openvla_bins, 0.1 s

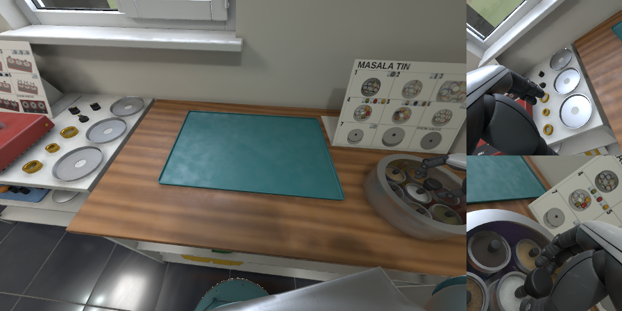R 530 76 448, 1 59 81, -24 -78 57, 43, tips 15 17 124, 24 75 125, 6 76 125. L -465 -38 154, 0 64 77, 20 76 -62, 96, tips 15 12 123, 21 -106 124, 4 -106 125. Base. Head -11 50. Camera 493, 0 -64 -77

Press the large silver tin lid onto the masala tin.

128 127 127 128 128 128 119 128 128 128 128 128 128 128 128 128 128 128 128 128 128 128 255 128 128 128 128 128 128 128 128 128 128 128 128 128 128
